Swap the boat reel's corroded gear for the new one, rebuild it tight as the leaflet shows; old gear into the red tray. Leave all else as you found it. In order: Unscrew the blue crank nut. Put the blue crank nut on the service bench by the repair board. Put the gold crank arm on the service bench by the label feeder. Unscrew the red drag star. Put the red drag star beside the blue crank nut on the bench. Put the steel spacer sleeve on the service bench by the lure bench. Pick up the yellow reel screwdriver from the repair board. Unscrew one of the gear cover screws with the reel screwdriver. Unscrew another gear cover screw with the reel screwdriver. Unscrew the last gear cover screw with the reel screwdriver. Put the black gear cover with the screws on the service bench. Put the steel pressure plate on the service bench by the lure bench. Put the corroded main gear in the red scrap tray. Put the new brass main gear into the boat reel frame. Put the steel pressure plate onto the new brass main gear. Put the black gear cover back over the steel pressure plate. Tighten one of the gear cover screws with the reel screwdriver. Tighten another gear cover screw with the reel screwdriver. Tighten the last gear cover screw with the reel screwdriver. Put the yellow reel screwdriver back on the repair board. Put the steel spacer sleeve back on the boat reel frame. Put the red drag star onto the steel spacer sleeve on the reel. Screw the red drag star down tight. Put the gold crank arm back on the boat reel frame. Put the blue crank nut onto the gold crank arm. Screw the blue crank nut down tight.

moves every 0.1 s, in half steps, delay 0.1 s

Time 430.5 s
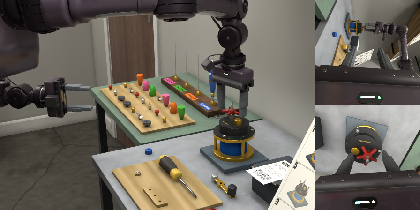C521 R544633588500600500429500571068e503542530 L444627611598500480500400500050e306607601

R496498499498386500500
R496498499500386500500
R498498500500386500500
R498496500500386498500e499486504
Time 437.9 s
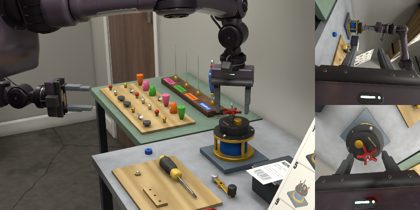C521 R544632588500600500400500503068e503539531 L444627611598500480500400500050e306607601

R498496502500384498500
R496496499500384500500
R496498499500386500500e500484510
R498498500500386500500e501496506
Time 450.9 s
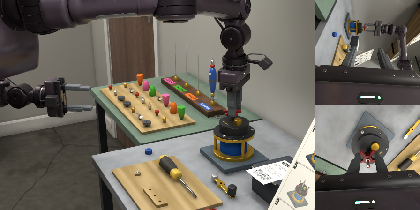C521 R545633586500600500449500414033e503542530 L444627611598500480500400500050e306607601

R496498499500538500500
R496498499500536500500
R496498499500536500500
R496498499500538500500
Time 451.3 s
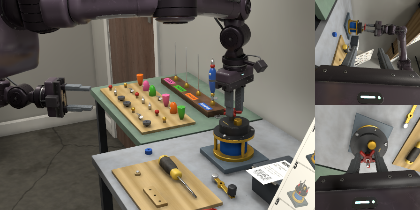C521 R545633586500600500425500434033e503543529 L444627611598500480500400500050e307607601

R496498499500538500500
R496498499500536500500e500494502
R496498499500536500500
R496498499500538500500e500492502
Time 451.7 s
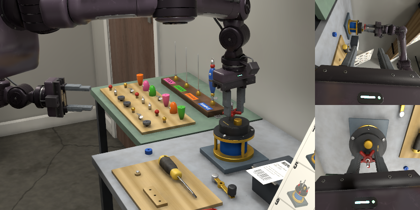C521 R545633586500600500411500454033e503543529 L444627611598500480500400500050e307607601

R496498499500538500500
R496498499500538500500
R496498499500536500500
R496498499500522500500
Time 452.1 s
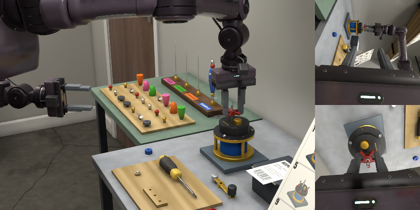C521 R544633585500600500401500483033e503543528 L444627611598500480500400500050e306608601

hold
hold
R498498500500502500538
hold
hold
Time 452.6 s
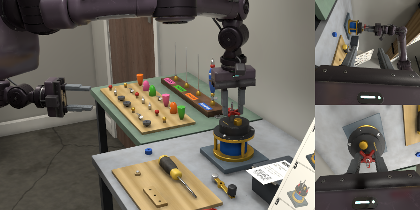C521 R544633585500600500401500486038e503543528 L444627611598500480500400500050e306608601

hold
hold
hold
R496494499
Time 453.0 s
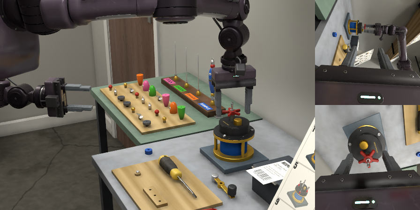C521 R544633586500600500401500486071e503543528 L444627611598500480500400500050e306608601

R496484499
R498470500e500484502
R498456502e499472504
R496450501e499470506
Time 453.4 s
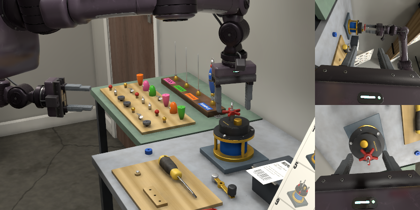C521 R544627586500600500401500486071e503539528 L444627611598500480500400500050e306607601

R496460499e498478502
R497468495e498486500
R495470485e496490489
R488470469500496500466e491492472
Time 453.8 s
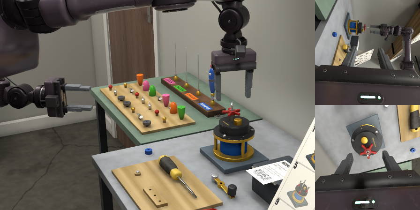C521 R544620585500600500401500486071e502536527 L444627611598500480500400500050e307607601

R480484443502492500500e482502444
R474502422504492501500
R475512420506492503500
R478514424504492503500e468524435
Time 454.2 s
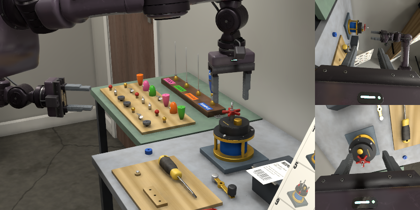C521 R540619569499600503402500480062e496539510 L444627611598500480500400500050e307607601

R477522430502492500500e466526443
R474540434504490501500
R474560432506490503500
R480576437506490501500
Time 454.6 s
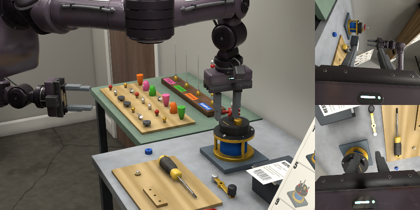C521 R535626556498600506403499474037e490545500 L444627611598500480500400500050e307607601

R484584448504490501500e475518471
R486586459504490501500e487496485 Le502500500
R489576471504490501500
R491560484
